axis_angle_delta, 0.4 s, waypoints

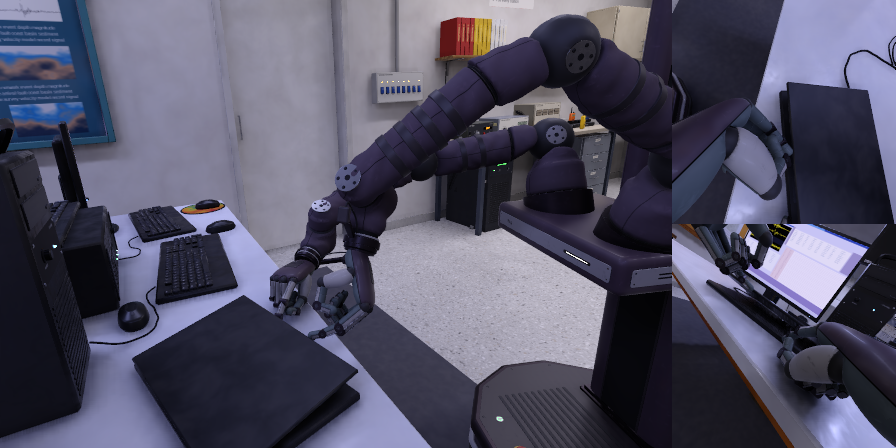R 802 71 -24, 23 48 -85, 49 70 52, 0, tips 35 89 105, 31 123 138, 6 31 67, -9 29 61, -21 30 56. L 758 235 73, 80 5 -59, 51 -58 63, 0, tips 22 -47 89, 13 -55 146, 7 -35 80, -8 -32 70, -22 -31 62. Camera 765 812 435, -9 -95 -30, -99 11 -5

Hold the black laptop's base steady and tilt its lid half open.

right position: 0.0 -0.1 -0.2; rotation: -0.15 0.79 -0.60 1.0; thumb: 0.0 0.0 0.1; index: -0.4 -1.2 0.4; middle: -0.1 -0.1 0.1; ring: 0.0 0.0 0.1; little: 0.0 0.0 0.1
left position: 0.3 0.2 1.6; rotation: 0.54 -0.77 -0.35 0.6; gripper: 0.0; thumb: 0.0 0.0 0.0; index: 0.4 2.2 -1.0; middle: 0.0 0.1 0.1; ring: 0.0 0.0 0.1; little: 0.0 0.0 0.1
